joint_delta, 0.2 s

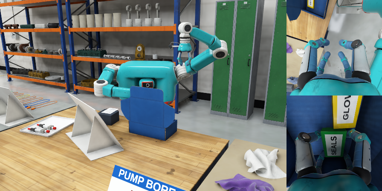R joints 83 15 -77 88 74 -87 154, 415 31 824, 10 -3 -99, 43 -90 7, 70, tips 0 -43 123, 40 0 123, 0 40 123, -42 0 123. L joints 124 83 -69 109 -45 115 -70, 302 288 1224, -1 0 -100, -70 -71 0, 36, tips 0 25 123, 25 0 123, 0 -24 123, -24 0 123. Torso joints 388. Base. Camera 1894 339 1454, -95 -19 -26, -19 98 -2

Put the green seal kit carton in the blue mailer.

R500501500501500500500503t500498500i502500500m500502500r498500500 L500500500500500500500501i499500500m500500500r500500500 B500500500
